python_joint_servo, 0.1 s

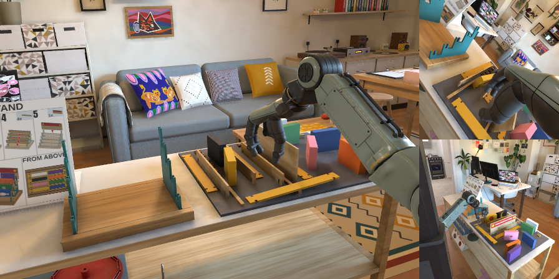R joints 65 -7 130 6 -83 -13, 297 -369 132, -1 -9 -100, 63 -77 6, 43, tips 20 23 149, 31 84 150, 8 86 150, -13 48 79. Torso joints 674. Base. Camera 421 419 469, 2 -94 -35, -100 -1 -4
arm.servo_j([1.126, -0.122, 2.272, 0.105, -1.445, -0.233])
arm.gripper.move(0.043)
arm.move_thumb(0.020, 0.023, 0.149)
arm.move_index(0.031, 0.084, 0.150)
arm.move_middle(0.008, 0.086, 0.150)
arm.move_ring(-0.013, 0.048, 0.079)
torso.move(0.674)
base.move(0.000, 0.000, 0.000)

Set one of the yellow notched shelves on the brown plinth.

arm.servo_j([1.119, -0.211, 2.248, -0.046, -1.320, -0.051])
arm.gripper.move(0.042)
arm.move_thumb(0.020, 0.025, 0.149)
arm.move_index(0.031, 0.085, 0.150)
arm.move_middle(0.009, 0.086, 0.150)
arm.move_ring(-0.013, 0.048, 0.080)
